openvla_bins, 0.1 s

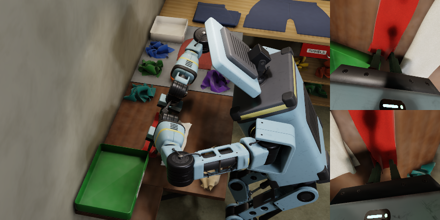R -6 26 2009, -31 57 76, -93 -36 -10, 24. L -53 177 1836, -31 61 73, 93 37 9, 24. Base. Camera 1387, 3 -75 -67

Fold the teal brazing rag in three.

131 123 123 128 128 128 55 131 123 123 128 128 128 55 128 128 128
